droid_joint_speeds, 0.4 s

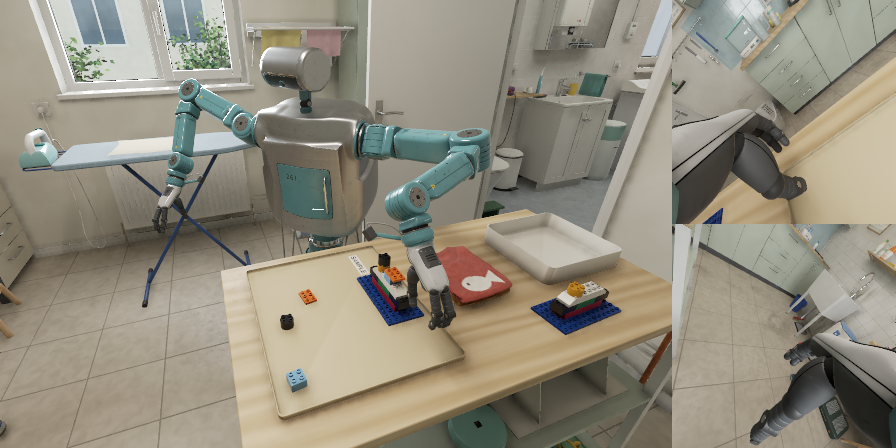R joints 48 117 -85 131 11 -14 82, 322 -467 -4, 0 0 -100, 100 0 0, 96, tips 15 -12 123, 21 106 124, 4 106 125. L joints 126 68 -120 95 60 -73 83, 575 494 116, 0 1 -100, -65 -76 -1, 52, tips 15 -13 124, 22 -80 125, 4 -81 125. Torso joints 196. Base. Camera 1133 554 604, -80 -36 -47, -40 92 -1

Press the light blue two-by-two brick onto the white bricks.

[0.00, -0.01, -0.01, 0.00, 0.00, 0.00, 0.00, 0.00, 0.000, 0.000, 0.000, 0.000, 0.000, 0.000, 0.000, 0.000, 0.000, -0.25, -0.89, 0.09, -0.64, 0.24, 0.00, 0.24, 0.46, 0.000, 0.000, 0.000, 0.000, 0.000, 0.000, 0.000, 0.000, 0.000, 0.002, 0.000, 0.000, 0.000]
